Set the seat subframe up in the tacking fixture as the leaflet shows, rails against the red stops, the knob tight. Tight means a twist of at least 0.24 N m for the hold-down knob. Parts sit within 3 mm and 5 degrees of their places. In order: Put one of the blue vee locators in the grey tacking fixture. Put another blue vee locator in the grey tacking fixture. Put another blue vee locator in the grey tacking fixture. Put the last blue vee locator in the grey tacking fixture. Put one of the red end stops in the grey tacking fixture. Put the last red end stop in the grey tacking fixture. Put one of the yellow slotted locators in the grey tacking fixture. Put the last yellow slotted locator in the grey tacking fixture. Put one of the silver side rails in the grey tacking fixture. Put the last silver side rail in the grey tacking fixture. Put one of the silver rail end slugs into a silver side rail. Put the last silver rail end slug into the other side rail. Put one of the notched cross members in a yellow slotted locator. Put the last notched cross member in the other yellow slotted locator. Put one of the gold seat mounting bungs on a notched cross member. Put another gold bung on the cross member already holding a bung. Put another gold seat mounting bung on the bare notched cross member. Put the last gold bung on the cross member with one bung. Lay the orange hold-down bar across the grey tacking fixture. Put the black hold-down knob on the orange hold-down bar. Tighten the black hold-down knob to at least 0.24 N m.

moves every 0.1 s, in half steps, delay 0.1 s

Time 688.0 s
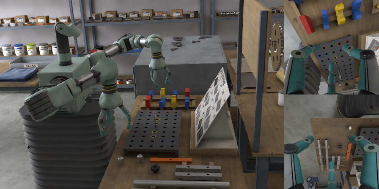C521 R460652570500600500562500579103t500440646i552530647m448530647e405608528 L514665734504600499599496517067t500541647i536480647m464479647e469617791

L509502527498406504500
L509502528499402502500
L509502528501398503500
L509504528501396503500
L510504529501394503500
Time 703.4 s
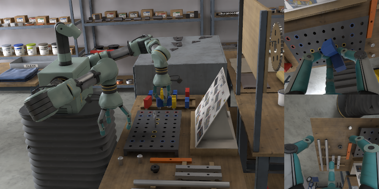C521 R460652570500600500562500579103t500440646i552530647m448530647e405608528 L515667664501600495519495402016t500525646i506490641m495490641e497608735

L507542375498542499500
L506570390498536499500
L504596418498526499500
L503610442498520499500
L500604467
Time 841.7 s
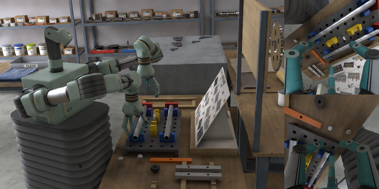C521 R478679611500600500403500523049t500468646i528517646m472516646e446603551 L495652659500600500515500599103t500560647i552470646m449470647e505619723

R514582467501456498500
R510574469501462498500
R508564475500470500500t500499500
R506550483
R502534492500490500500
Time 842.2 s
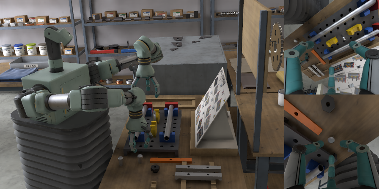C521 R482696604500600500400500493049t500467646i529516646m471516646e447613547 L494652659500600500515500599103t500560647i552470646m449470647e505619723

R499520497
hold
hold
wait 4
R498506499t500504500i497498500m504498500
R500514500499500497500
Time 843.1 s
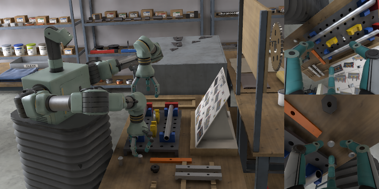C521 R482701603500600500401500489050t500467646i529517646m471516646e448616547 L494652659500600500515500599103t500560647i552470646m449470647e505619723

R500526500t500504500i497498500m504498500
R499532502t500504500i497498500m504498500
R497530501t500504500i497498500m504498500
R498522499t500504500i497498500
R496512498i497498500
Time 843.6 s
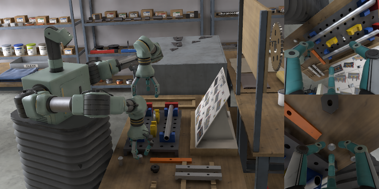C521 R483706603500600500401500489038t500473646i524514646m477513646e449619548 L494652659500600500515500599103t500560647i552470646m449470647e505619723

Rt500503499i496498499m505497498
Rt500501500i498499500m501500500
Rt500504499i496498499m505497499
Rt500499501i501501501m498501501
Ri501501501
Rt500503501i498499501m502499501
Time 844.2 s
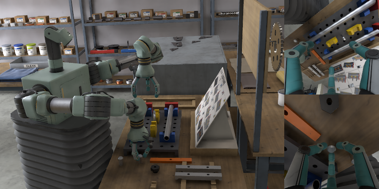C521 R482708603501600500401501489029t500477646i520512646m481511646e449621548 L494652659500600500515500599103t500560647i552470646m449470647e505619723

Rt500505500
Rt500506500i496498500m504498500
Rt500506500i496497500m505497500
Rt500500499i496497500m502499500
Rt500503498i496498498m504498498
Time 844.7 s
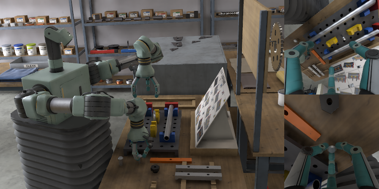C521 R482707603501600500401501489022t500482648i517510647m484510647e449621548 L494652659500600500515500599103t500560647i552470646m449470647e505619723

Rt500509495i490494494m510494494
Rt500514494i485492491m516491491
R498490499t500511496i488493494m512493494
R497474501m512493494
R500456500504496495500
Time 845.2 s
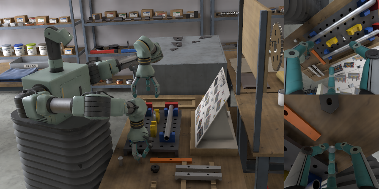C521 R482707603500600500401500489020t500483646i516510646m485509646e449621548 L495652659500600500515500599103t500560647i552470646m449470647e505619723

R504444500510490489500
R512446497518484482500
R517462497525480474500t500511494i487492492m514492492
R520480496529476472500t500513494i485491491m515490491
R521494497530474470500t500514493i483490490m517490490
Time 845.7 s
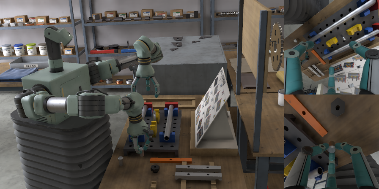C521 R485699604508599508402510482020t500483646i516510646m485509646e445617542 L494652659500600499515500599103t500560647i552470646m449470647e505619723

R521496497531474468500
R523498498531474468500
R521496499531474468500
R521498497529474467500
R521498497531474468500
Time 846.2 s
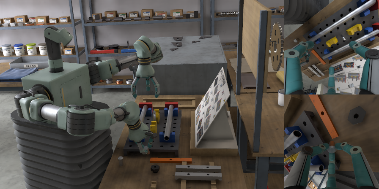C521 R491698604526590534413537469019t500483646i516510646m485509646e436626530 L494652659500600500515500599103t500560647i552470646m449470647e505619723

R522498495531474468500
R524498496531474468500
R524498496531474468500
R523500498531474468500
R523500498531474468500
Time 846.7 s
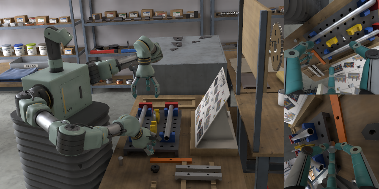C521 R496698604536574557430562464019t500483646i516510646m485509646e427639522 L494652659500600500515500599103t500560647i552470646m449470647e505619723

R523500498531474468500
R523500498531474468500
R523500498532474466500
R523500498530474465500i484489491m517489490
R525498499530474465500
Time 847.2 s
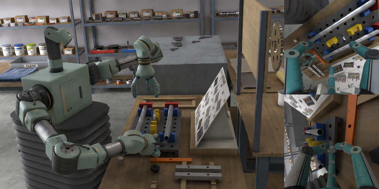C521 R501698604537551577452582469019t500483646i516510646m485509646e421657521 L494652659500600500515500599103t500560647i552470646m449470647e505619723

R525498499529474467500
R526498501531474468500
R526500501531474468500
R526500501532474466500
R526500501532474466500
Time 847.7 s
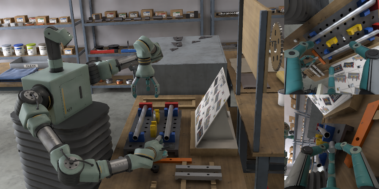C521 R507698605530526592476595481019t500483646i516509646m485509646e421674529 L494652659500600500515500599103t500560647i552470646m449470647e505619723

R524500500529474467500
R523500502527476471500
R519498511522482477500
R515496525515488483500
R509494533510494489500
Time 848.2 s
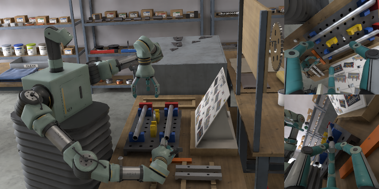C521 R511698605518505598496600496019t500483646i516509646m485509646e432679544 L495652659500600500515500599103t500560647i552470646m449470647e505619723

R504494529
R499496520
hold
hold
hold
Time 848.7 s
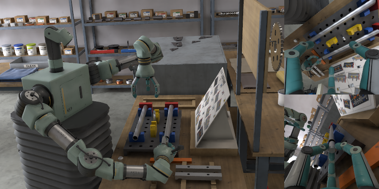C521 R513697610515500599500600500019t500483646i516509646m485509646e435680549 L494652659500600500515500599103t500560647i552470646m449470647e505619723

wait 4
R496496503
R497496507503498499500
R497496512504498500500
R498496514
R498496514
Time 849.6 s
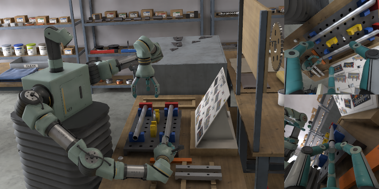C521 R513697611515499599500600501019t500483646i516509646m485509646e436680550 L494652659500600500515500599103t500560647i552470646m449470647e505619723

R499496515
R497496516
R499496517
R497496516
R499494515
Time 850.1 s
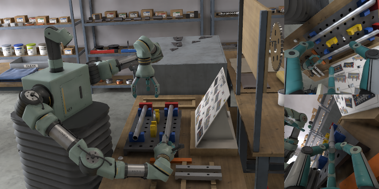C521 R513697615514498599500600502019t500483646i516509646m485509646e436680552 L494652659500600500515500599103t500560647i552470646m449470647e505619723

R498496514
R498496514
R498496514
R498496514
R498496513
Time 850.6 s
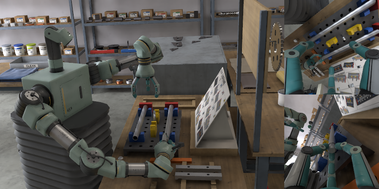C521 R514697618514498599500600502019t500483646i516509646m485509646e437681553 L495652659500600500515500599103t500560647i552470646m449470647e505619723

R497496510
R497496510
hold
hold
hold
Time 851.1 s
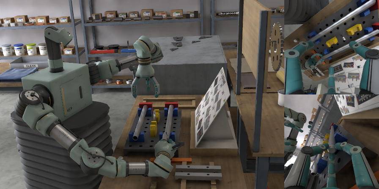C521 R514697620515498599500600502019t500483646i516509646m485509646e437681554 L494652659500600500515500599103t500560647i552470646m449470647e505619723

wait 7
R495494502
hold
hold
hold
R495496502499500493500t500510496i488491494m512491493
R495496502500500487500t500503499i496497498m504497498
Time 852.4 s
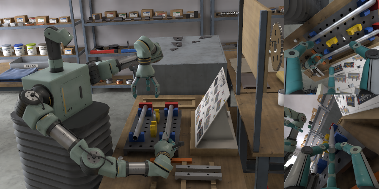C521 R514697620515498599500600502019t500483646i516510646m485509646e437681554 L495652659500600500515500599103t500560647i552470646m449470647e505619723

R496496503498500486500t500499500i501500500m499500500
Rt500498500i501501500m498501500
R496496503499500493500t500497500i502501500m497502500
R496496498t500496500i503502500m497502500
R494496484t500488500i511506500m490506500
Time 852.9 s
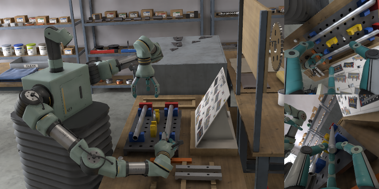C521 R514697620514498599507600501025t500481647i519511647m483510646e437682555 L494652659500600500515500599103t500560647i552470646m449470647e505619723

R490498469498500499500t500488500i511506500m490505500
R479496452490500502500i507504500m492504500
R466496446480500504500i502501500
R452494453469500505500
R444494469459502507500
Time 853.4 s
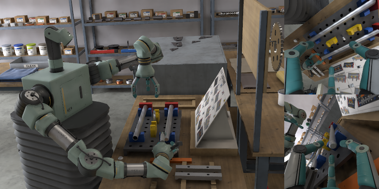C521 R512697614514502599507600497049t500468647i529517647m472516646e434681549 L495652659500600500515500599103t500560647i552470646m449470647e505619723

R440490482452502508500
R439490489449502509500
R438490490449502509500
R438492490451502510500
R438492490452502508500
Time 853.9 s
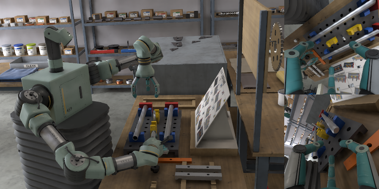C521 R501697609515534593501594466050t500467647i529517647m472516646e425672532 L494652659500600500515500599103t500560647i552470646m449470647e505619723

R440492491451502510500
R440492491449502509500e504406464
R440492491449502509500e512402475
R439494493449502509500e515402483
R439494493451502510500
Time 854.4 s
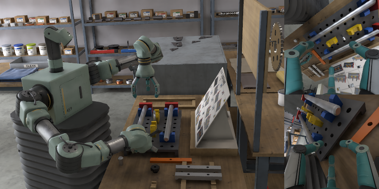C521 R489697607513564576495576436050t500467647i529517647m472516646e424655522 L494652659500600500515500599103t500560647i552470646m449470647e505619723

R439494493451502510500
R439494493451502510500
R441494494449502509500
R441494494449502509500
R441494494449502509500
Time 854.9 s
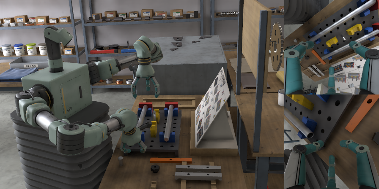C521 R477697605509587549490550414050t500467647i529517647m472516646e428637522 L494652659500600500515500599103t500560647i552470646m449470647e505619723

R441496494449502509500
R441496494451500510500
R443498495453500511500
R450500494458502509500
R458504495465502508500
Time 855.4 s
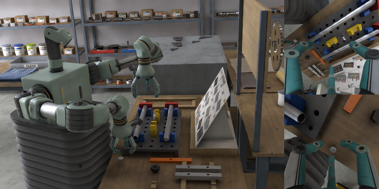C521 R465697603503599517487517402050t500467647i529517647m472516646e437621531 L494652659500600500515500599103t500560647i552470646m449470647e505619723

R471510495476502504500
R481516498
R491514500
R496508500
hold
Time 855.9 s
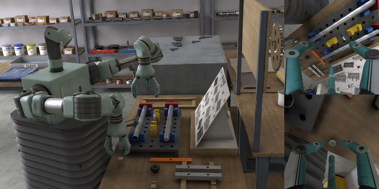C521 R460700602500600500485500401050t500467647i529517647m472516646e442617538 L494652659500600500515500599103t500560647i552470646m449470647e505619723

hold
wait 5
R499500497
hold
hold
hold
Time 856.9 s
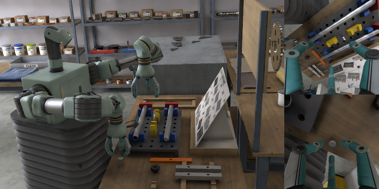C521 R460700602500600500485500401050t500467647i529517647m472516646e442618538 L494652659500600500515500599103t500560647i552470646m449470647e505619723

hold
R499506497t500505500i495498500m504498500
R502516496
R502528496t500505500i495497500m504498500
R502534496t500505500i496497500m504498500
R499532497t500501500i499499500m501499500
R496524498t500504499i495497498m505497499
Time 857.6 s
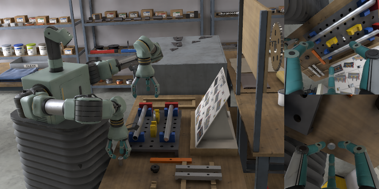C521 R461704601500600500485500401038t500474647i523514647m476514646e443620538 L494652659500600500515500599103t500560647i552470646m449470647e505619723

Rt500501500i498499500m502499500
R497504501t500505499i494497498m505497498
Rt500509496i489494495m511494495
Rt500499501i501501501m499500501
hold
